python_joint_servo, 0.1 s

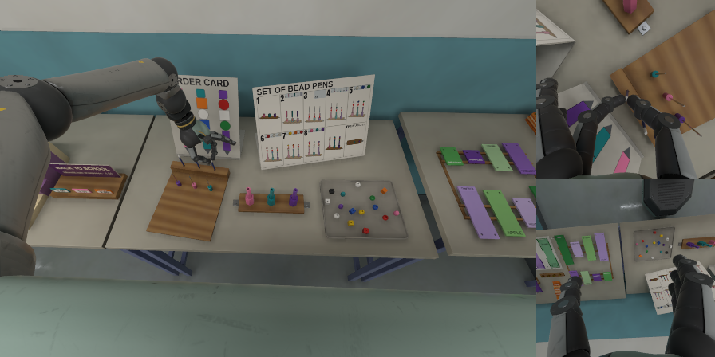R joints 3 141 -2 102 -77 50 16, 392 -501 536, 0 0 -100, 0 100 0, 126, tips 0 -75 145, 23 74 147, 0 74 147, -23 74 147. L joints 81 29 -107 58 -67 23 77, 598 220 105, -15 -28 -95, -73 68 -8, 1, tips 0 11 145, 23 -94 136, 0 -8 147, -23 -93 136. Torso joints 852. Base. Head 2 59. Camera 123 1 763, 52 2 -86, 4 -100 0
right.servo_j([0.045, 2.461, -0.034, 1.788, -1.343, 0.869, 0.288])
right.gripper.move(0.126)
right.move_thumb(0.000, -0.075, 0.145)
right.move_index(0.023, 0.074, 0.147)
right.move_middle(0.000, 0.074, 0.147)
right.move_ring(-0.023, 0.074, 0.147)
left.servo_j([1.417, 0.510, -1.871, 1.008, -1.166, 0.404, 1.341])
left.gripper.move(0.001)
left.move_thumb(0.000, 0.011, 0.145)
left.move_index(0.023, -0.094, 0.136)
left.move_middle(0.000, -0.008, 0.147)
left.move_ring(-0.023, -0.093, 0.136)
torso.move(0.852)
base.move(0.000, 0.000, 0.000)
head.move(0.035, 1.023)

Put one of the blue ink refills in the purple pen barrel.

right.servo_j([0.046, 2.461, -0.034, 1.789, -1.343, 0.869, 0.288])
left.servo_j([1.434, 0.525, -1.860, 1.040, -1.184, 0.397, 1.353])
left.gripper.move(0.000)
left.move_thumb(0.000, 0.008, 0.144)
left.move_index(0.023, -0.091, 0.138)
left.move_middle(0.000, -0.001, 0.145)
left.move_ring(-0.023, -0.091, 0.138)
